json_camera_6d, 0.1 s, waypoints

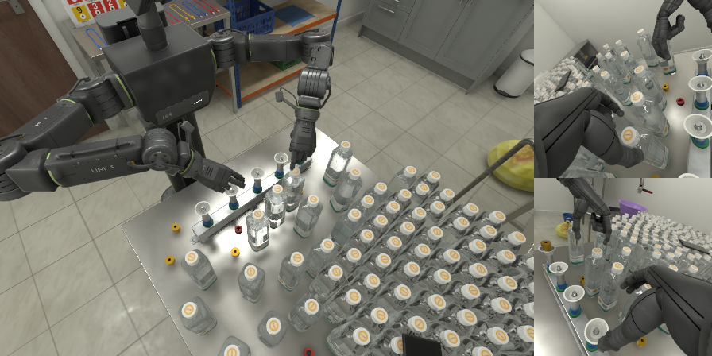R -106 -1 701, 13 22 97, 92 33 -20, 73, tips 13 -5 104, 20 80 105, 5 81 105, -9 34 55, -18 33 50. L 70 -57 740, -17 56 81, 3 -82 57, 36, tips 13 -6 104, 12 -73 105, 5 -37 63, -8 -34 55, -18 -32 50. Base. Camera 823, 3 -57 -82
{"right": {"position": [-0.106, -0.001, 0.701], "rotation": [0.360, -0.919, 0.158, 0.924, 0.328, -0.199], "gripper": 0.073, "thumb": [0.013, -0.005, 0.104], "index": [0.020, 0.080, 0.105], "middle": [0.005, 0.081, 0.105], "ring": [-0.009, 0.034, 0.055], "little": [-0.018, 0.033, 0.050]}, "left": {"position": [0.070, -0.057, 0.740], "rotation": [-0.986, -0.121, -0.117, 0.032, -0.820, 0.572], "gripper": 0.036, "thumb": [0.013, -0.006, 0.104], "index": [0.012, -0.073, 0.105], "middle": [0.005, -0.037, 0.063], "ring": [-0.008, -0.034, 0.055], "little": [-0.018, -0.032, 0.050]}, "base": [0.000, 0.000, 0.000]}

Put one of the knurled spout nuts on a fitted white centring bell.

{"right": {"position": [-0.143, 0.044, 0.711], "rotation": [0.425, -0.880, 0.211, 0.898, 0.381, -0.221], "gripper": 0.054, "thumb": [0.013, 0.008, 0.104], "index": [0.020, 0.068, 0.105], "middle": [0.005, 0.071, 0.105], "ring": [-0.009, 0.034, 0.055], "little": [-0.018, 0.033, 0.050]}, "left": {"position": [0.069, -0.057, 0.740], "rotation": [-0.986, -0.120, -0.117, 0.032, -0.820, 0.571], "gripper": 0.037, "thumb": [0.013, -0.005, 0.105], "index": [0.012, -0.073, 0.105], "middle": [0.005, -0.037, 0.063], "ring": [-0.009, -0.034, 0.056], "little": [-0.017, -0.032, 0.049]}, "base": [0.000, 0.001, 0.000]}
